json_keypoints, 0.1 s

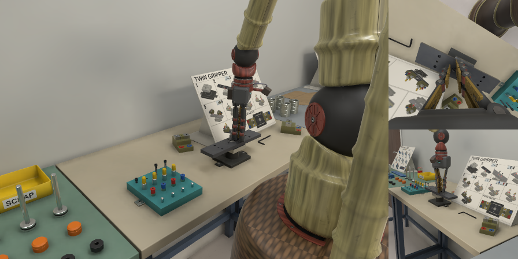R 412 -360 93, 0 0 -100, -32 95 0, 16. Camera -35 507 504, 55 -74 -38, -80 -60 1
{"arm": {"points": [411.8, -360.2, 212.8, 417.9, -377.3, 92.9, 406.5, -343.7, 92.8]}}

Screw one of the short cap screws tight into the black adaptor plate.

{"arm": {"points": [414.1, -361.6, 213.0, 427.1, -374.1, 93.1, 400.6, -350.5, 93.0]}}
